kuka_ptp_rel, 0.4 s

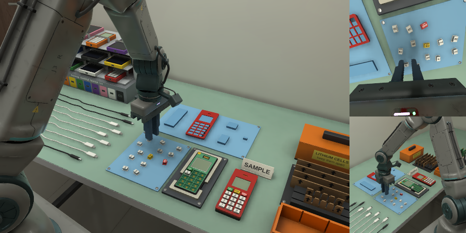R joints 19 30 27 118 -22 37 -66, 494 25 42, -1 0 -100, -100 2 1, 17. Torso joints 481. Base. Camera -50 -434 588, 67 47 -57, 58 -82 0

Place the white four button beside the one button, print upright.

PTP_REL {A1 -1.40, A2 2.17, A3 0.68, A4 -1.14, A5 -2.47, A6 -0.06, A7 -3.18}
